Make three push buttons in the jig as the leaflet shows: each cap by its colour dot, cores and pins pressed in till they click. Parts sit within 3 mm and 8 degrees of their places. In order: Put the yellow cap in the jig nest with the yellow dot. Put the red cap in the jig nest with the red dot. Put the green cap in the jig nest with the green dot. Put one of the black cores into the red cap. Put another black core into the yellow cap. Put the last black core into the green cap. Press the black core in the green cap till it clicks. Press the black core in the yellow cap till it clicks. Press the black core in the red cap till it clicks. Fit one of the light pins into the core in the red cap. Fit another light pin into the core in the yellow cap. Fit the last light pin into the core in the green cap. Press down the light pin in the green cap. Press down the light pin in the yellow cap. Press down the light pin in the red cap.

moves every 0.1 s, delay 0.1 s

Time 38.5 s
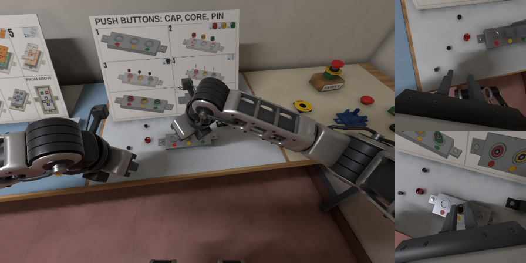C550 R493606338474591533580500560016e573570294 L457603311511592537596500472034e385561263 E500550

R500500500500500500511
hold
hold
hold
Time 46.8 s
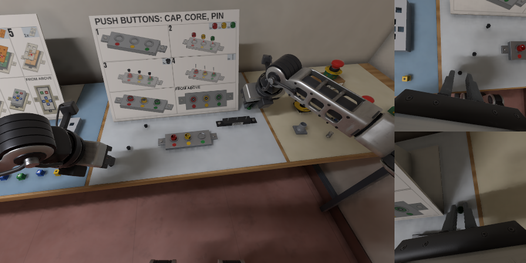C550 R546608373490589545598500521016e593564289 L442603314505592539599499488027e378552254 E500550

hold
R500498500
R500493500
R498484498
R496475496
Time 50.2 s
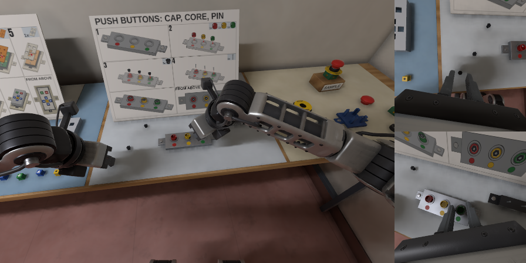C550 R503606340472589537580500560027e584570290 L442603314505592538599500488027e378552255 E500550

hold
R500497500 L500501501500503500500
R500491500 L501503502500507500500
R502484500 L501505503500512500500
R507478499 L501505504500516500500
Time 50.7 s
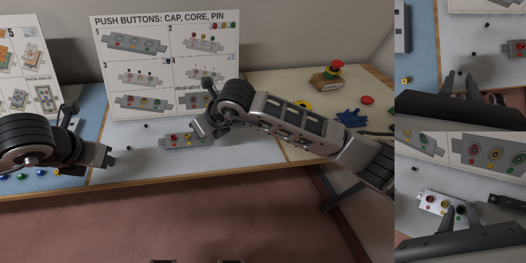C550 R503604340472589537580500561027e584569291 L442603314507592538598500483027e377552254 E500550

R516477497500502500500 L501505503500516500500
R529481494499507499500 L501504503500513500500
R539486491498511499503 L501506502500509500500
R544489490497512499500 L501509502
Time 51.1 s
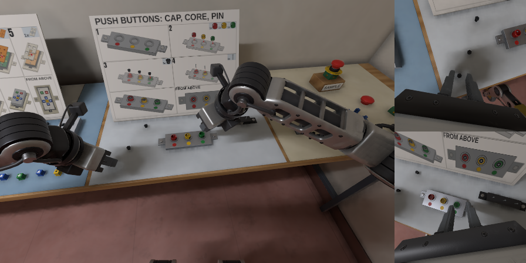C550 R511595338474589538582500557027e589566290 L443605315515592536592500462027e376550253 E500550

R546490490497512498500 L501509502
R545490490498512498500 L501505501
R539491491498511499500
R529493493498509499500
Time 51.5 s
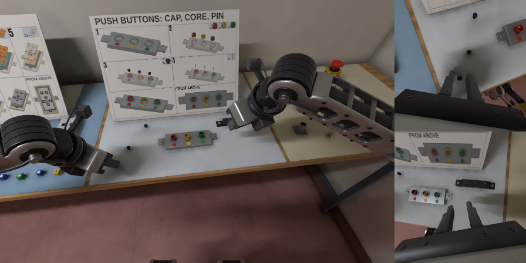C550 R532590333483591539592500539030e604561281 L443609316516592535591500458027e377551253 E500550

R517496496499505499500
R507499499
hold
hold
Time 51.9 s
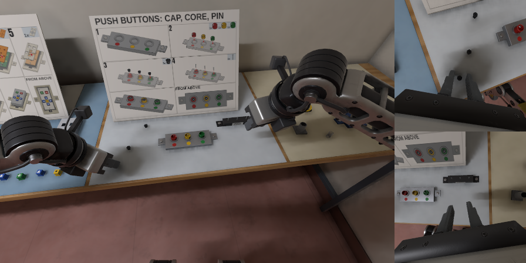C550 R538589332486591539594500533030e607560279 L443609316516592535591500459027e377551253 E500550

R500500500 L500500500500500500481
hold
hold
hold
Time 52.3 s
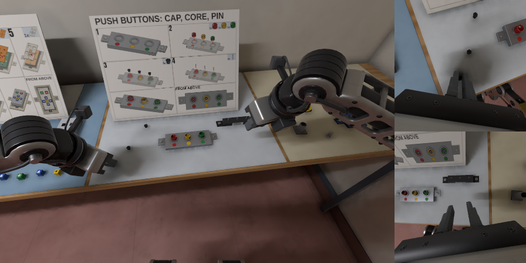C550 R538589332486591539594500533030e607560279 L443609316516592535591500459010e377551253 E500550

hold
L500500500500500500497
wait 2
L500495500
L501488501
L504477503
L510471505
L524476512
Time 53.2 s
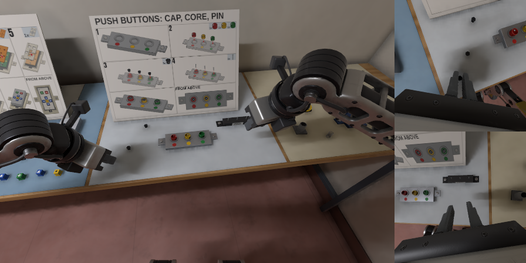C550 R538589332486591539594500533030e607560280 L444603317516592535591500459010e377550254 E500550

L537487519500499500500e526525541
L545495524
L549498525500499500500
L551500525500499500500
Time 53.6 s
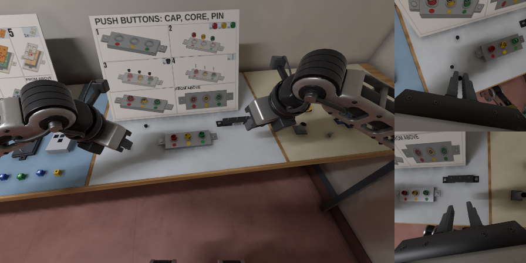C550 R538589332486591539594500533030e607560279 L457596324516592535591500459010e387559269 E500550

L550501525500498500500
L544502523
L536504519501499500500
L522512511
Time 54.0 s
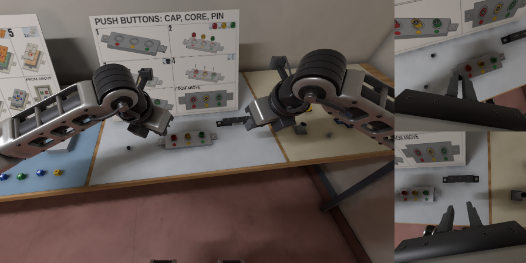C550 R538589332486591539594500533030e607560279 L478597334515592535592500461010e407566286 E500550

L509518504
L501514500
hold
hold
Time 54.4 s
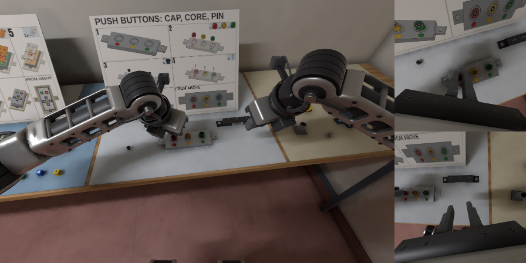C550 R538589332486591539594500533030e607560279 L484602337515592536592500462010e412568288 E500550

hold
L500502500
L500504500
L500505500
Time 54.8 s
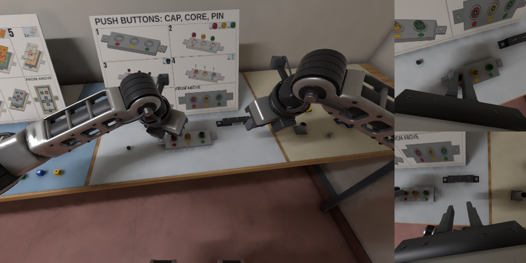C550 R538589332486591539594500533030e607560279 L484603337515592536592500462010e412568288 E500550

L500505500
hold
hold
L500500500
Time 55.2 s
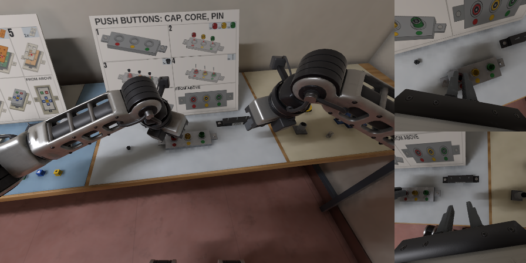C550 R538589332486591539594500533030e607560279 L484604337515592536592500462010e412569288 E500550

hold
L500500500500500500507
hold
L500499500
L500494500
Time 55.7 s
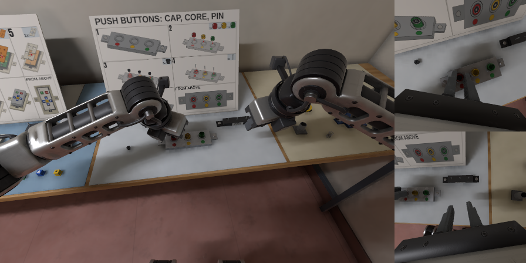C550 R538589332486591539594500533030e607560279 L484604337515592536592500462017e412569288 E500550

L499488499
L494483498
L487481497500499500504
L476486493500496500500
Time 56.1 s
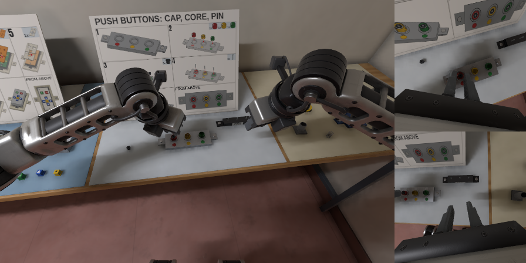C550 R538589332486591539594500533030e607560279 L481598337515592536593500462021e410567288 E500550

L465495490500494500504
L457499488500493500500
L455501487501492500500
L456506487501492500500
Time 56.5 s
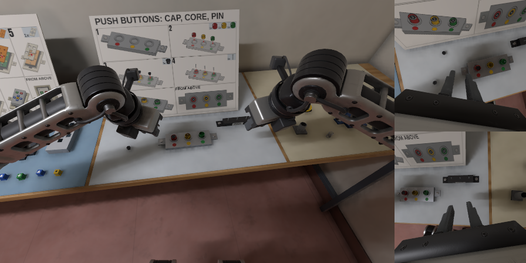C550 R538589332486591539594500534030e607560279 L467596332512592538595500470025e400565282 E500550

L460512489500493500500
L470515492500495500500
L482515495500497500503
L492509497
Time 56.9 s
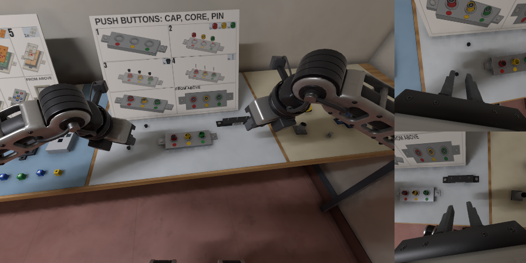C550 R538589332486591539594500533030e607560279 L452601328508591539598500479025e388561269 E500550

L497503499500499500500
hold
hold
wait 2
L501504502500504500500
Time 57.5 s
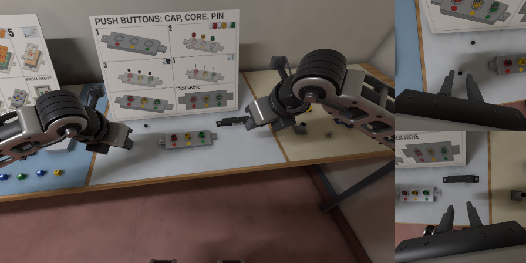C550 R538589332486591539594500533030e607560279 L451603328508591540598500480028e386561266 E500550

L502508505500507500500
L502509505500506500500
L502508503500504500500
L501508502
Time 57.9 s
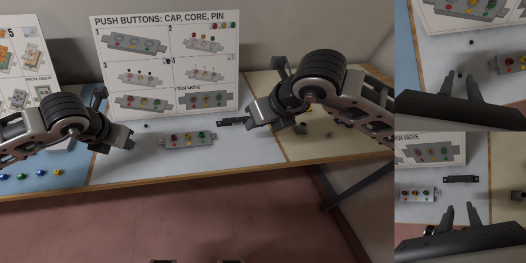C550 R538589332486591539594500533030e607560279 L451606329511592539596500473028e387562266 E500550

L501508502
L501505502
L500502501
hold
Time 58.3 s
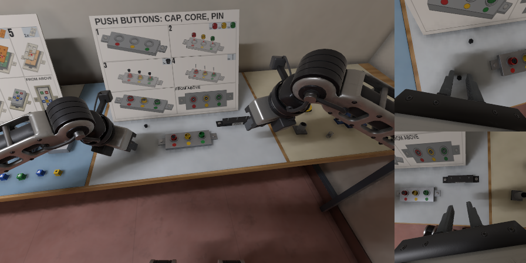C550 R538589332486591539594500533030e607560279 L452608330511592539596500472028e387562266 E500550

L500500500500500500480
L500500500
hold
hold
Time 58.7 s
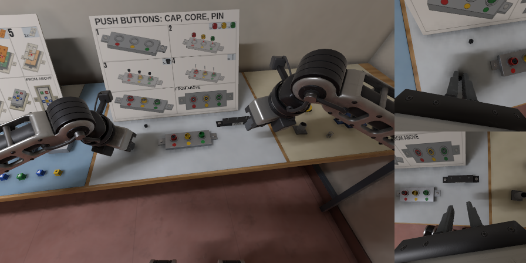C550 R538589332486591539594500533030e607560279 L452608330511592539596500472010e387562266 E500550

hold
L500500500500500500497
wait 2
L500495500
L501489500
L504478501
L510472502
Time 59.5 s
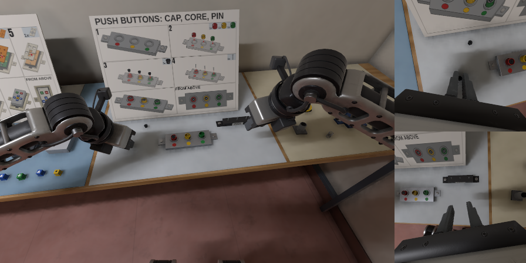C550 R538589332486591539594500533030e607560279 L452605330511592539596500472010e387562267 E500550

L524476505500502500500
L538486508500503500500
L547494510500504500500
L552498511500504500500
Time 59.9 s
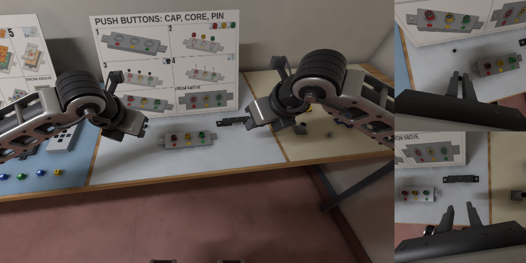C550 R538589332486591539594500533030e607560279 L464597333513591538595500469010e394563276 E500550

L554500511500504500500
L554500510500504500500
L547502509500503500500
L537505508501503500500
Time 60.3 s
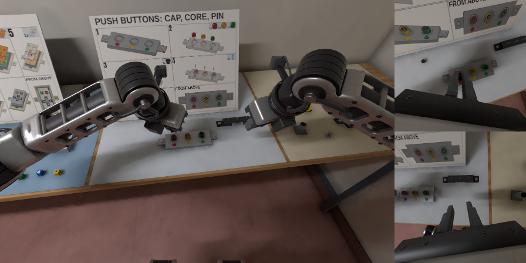C550 R538589332486591539594500533030e607560279 L487597337515592537593500463010e412567289 E500550

L522513504
L508517502
L501513500
hold
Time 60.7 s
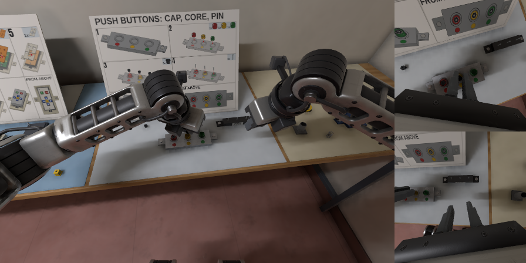C550 R538589332486591539594500533030e607560280 L495602339515591538592501462010e421569292 E500550

hold
hold
L499502500
L499504500
L500505500
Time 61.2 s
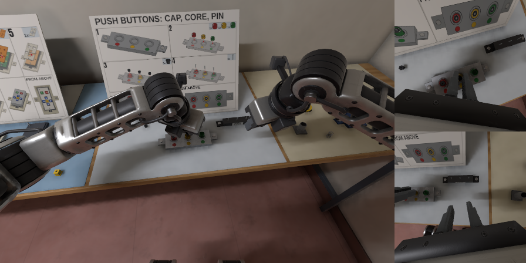C550 R538589332486591539594500533030e607560279 L494603339515591538592500461010e421570292 E500550

L500504500
L500503500
hold
hold
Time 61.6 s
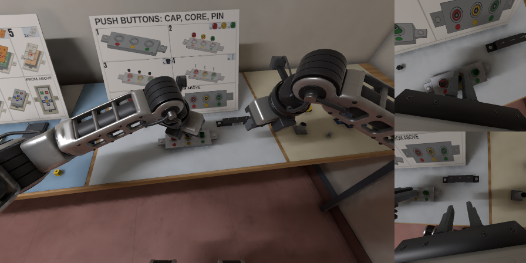C550 R538589332486591539594500533030e607560279 L494604339515591538592500461010e421570291 E500550

L500500500500500500507
hold
L500499500
L500494500
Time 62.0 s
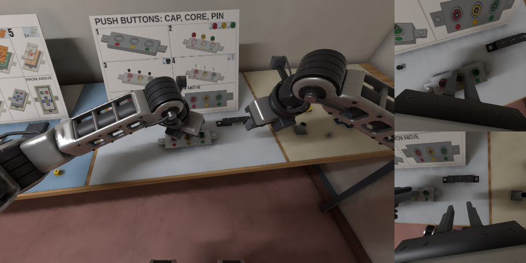C550 R538589332486591539594500533030e607560279 L494604339515591538592500461017e421570291 E500550

L499488501
L494482502
L486481504500498500504
L474487508500494499500
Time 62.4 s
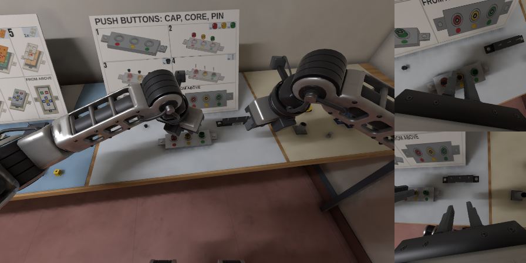C550 R538589332486591539594500533030e607560279 L493600339515591538592500461017e420569292 E500550

L463495511501490499504
L456499513501488500500
L453501513501487500500
L454506513501487500500
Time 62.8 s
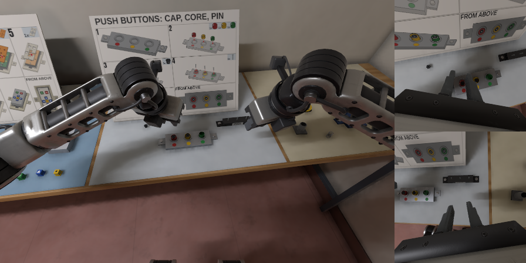C550 R538589332486591539594500534030e607560279 L476596344510591541597500476025e408566288 E500550

L458512512501488500500
L469515509501492500500
L481514506501495500500
L491509503
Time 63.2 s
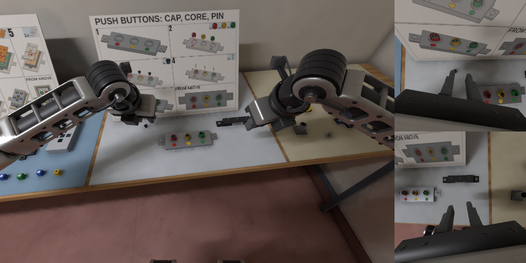C550 R538589332486591539594500533030e607560279 L461601348505590543600500490025e402566282 E500550

hold
hold
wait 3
L501500500
hold
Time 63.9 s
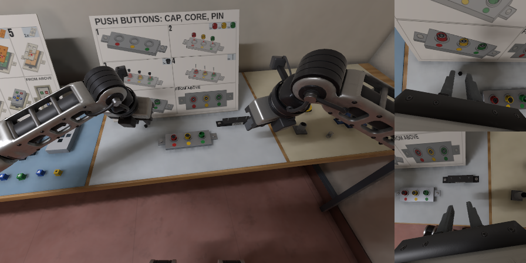C550 R538589332486591539594500533030e607560279 L459603349504590543600500492025e401566281 E500550

L501500500
hold
hold
L500501501500504500500
L500503503500509500500
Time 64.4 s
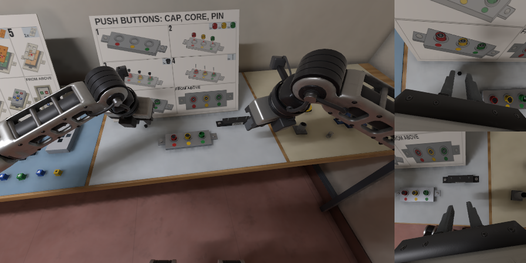C550 R538589332486591539594500533030e607560279 L460603349504590543600500492025e402566282 E500550

L500505504500514500500
L501505504500516500500
L501505503500513500500
L500505502500509500500
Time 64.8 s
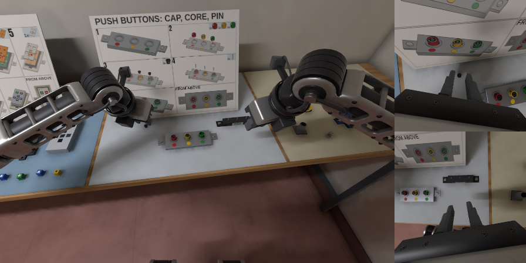C550 R538589332486591539594500533030e607560279 L460605351512590542596500471025e399565280 E500550

L500507502500505499500
L501509502
L501507501
hold
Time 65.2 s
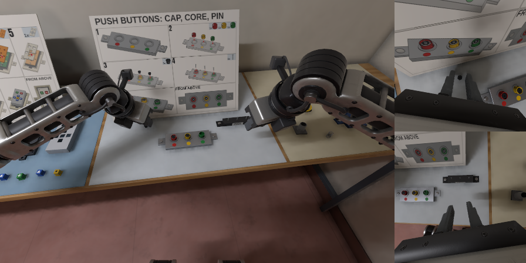C550 R538589332486591539594500533030e607560279 L460608351516590541594499465025e399565280 E500550

hold
L500500500500500501483
hold
L500500500500500500500
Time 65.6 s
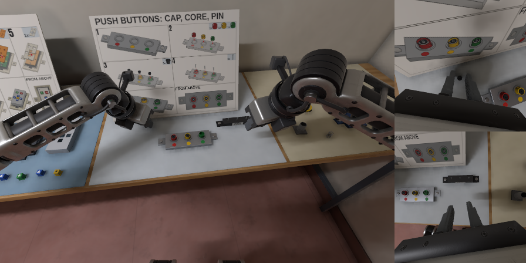C550 R538589332486591539594500533030e607560279 L460608351515590541594500465010e399566280 E500550

hold
L500500500500500500497
hold
hold
L500495500
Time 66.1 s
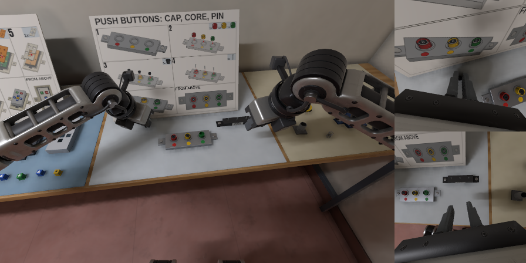C550 R538589332486591539594500533030e607560279 L460608351515590541594500465010e399566280 E500550

L501488500
L504477499
L511471497
L526476494500501500500
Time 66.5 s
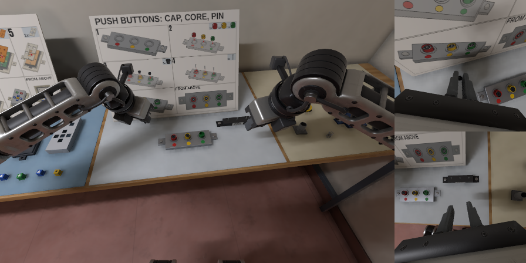C550 R538589332486591539594500533030e607560279 L462601351515590541594500465010e399564281 E500550

L540486491
L549495488500501500500
L553499486500501500500
L555500486500502500500
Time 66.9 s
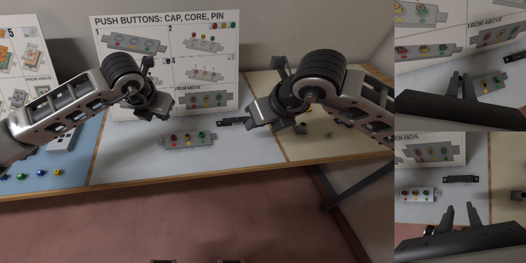C550 R538589332486591539594500533030e607560279 L479596347516590541593500464010e408565288 E500550

L554500487
L548502488
L539505490500501500500
L524512494
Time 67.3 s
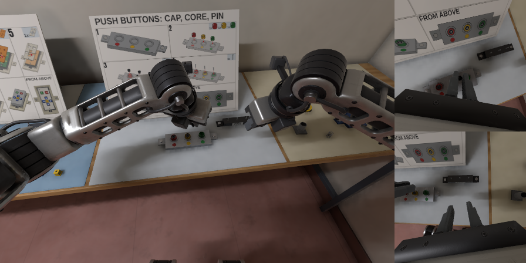C550 R538589332486591539594500533030e607560280 L503597341516590540593500462010e428568296 E500550

L509518497
L501513499
L500505500
hold
